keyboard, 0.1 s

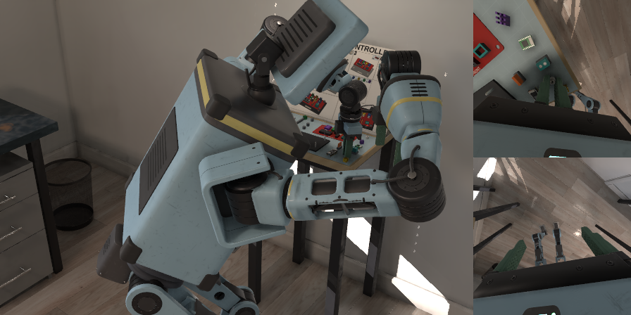R 351 655 1216, 0 100 0, 12 0 -99, 110. L 356 921 1706, 0 100 0, 12 0 -99, 11. Base. Camera 1757, 0 48 88, 100 0 0

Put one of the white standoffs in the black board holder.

L> a2 r8 w1 x5
